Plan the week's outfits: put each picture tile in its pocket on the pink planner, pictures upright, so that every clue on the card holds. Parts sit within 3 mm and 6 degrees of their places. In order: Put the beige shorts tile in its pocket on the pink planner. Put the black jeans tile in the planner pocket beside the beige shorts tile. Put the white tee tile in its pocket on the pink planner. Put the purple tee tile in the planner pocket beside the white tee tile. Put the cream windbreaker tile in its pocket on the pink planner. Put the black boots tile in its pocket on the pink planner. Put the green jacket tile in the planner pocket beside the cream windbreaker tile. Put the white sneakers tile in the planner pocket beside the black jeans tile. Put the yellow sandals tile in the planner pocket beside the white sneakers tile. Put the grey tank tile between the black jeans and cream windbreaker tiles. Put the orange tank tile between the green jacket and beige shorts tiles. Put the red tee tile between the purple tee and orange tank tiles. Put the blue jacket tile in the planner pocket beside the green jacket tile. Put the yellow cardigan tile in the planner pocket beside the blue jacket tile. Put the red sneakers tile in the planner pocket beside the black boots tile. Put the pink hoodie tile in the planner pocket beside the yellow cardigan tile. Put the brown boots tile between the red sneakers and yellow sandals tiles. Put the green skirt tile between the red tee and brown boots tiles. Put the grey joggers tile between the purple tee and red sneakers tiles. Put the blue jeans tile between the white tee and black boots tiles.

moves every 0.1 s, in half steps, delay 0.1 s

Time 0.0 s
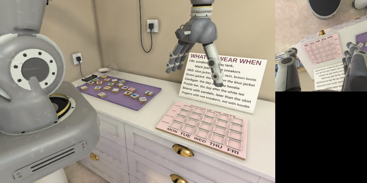C527 R549555384500600500442500582152t500408676i530590678m500590678r470590678e473435348

hold
Ri500503499r500503499
Ri500513494r500513494
Ri500520490r500520490
Ri500527483r500527483
Ri500521485r500521485
Ri500514489r500514489
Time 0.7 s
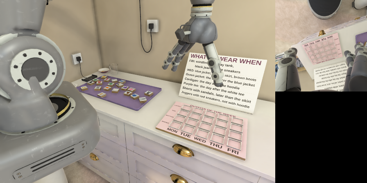C527 R549555384500600500442500582152t500407676i530620661m500590678r470620661e473435348

Ri500507494r500507494
hold
Rt500501500m500499500
R498500502500504500500t500509500m500491500
R493500505500510500500t500512500m500488500
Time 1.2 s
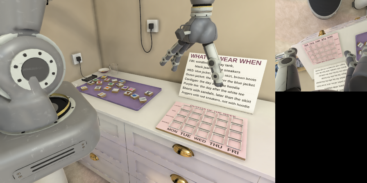C527 R549555385500600500444500583148t500413677i530624657m500584679r470624657e473435348

R483500511500524500500t500511499m500489499
R476500517500538500500t500509499m500490499
R471500520500544500500t500507500m500489500
R471500520500544500500t500507500m500488500
R478498516500534500500t500507500m500488500
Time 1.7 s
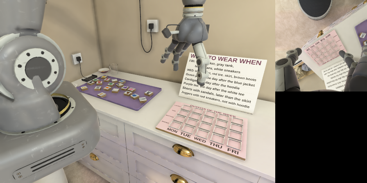C527 R543555389500600500474500597119t500425676i530625657m500568678r470625657e469434348

R486498509500520500500t500507500m500488500
R493500503500510500500t500508500m500488500
Rt500508499m500488500
Rt500509500m500488500
Rt500509500m500488500
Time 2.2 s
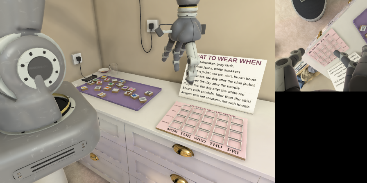C527 R541555390500600500484500599090t500436676i530625657m500549678r470625657e468433348

Rt500510500m500488500
Rt500510500m500495500
Rt500510500m500495500 B500500501
Rt500510500m500496500 B500500505
Rt500511500 B500500513
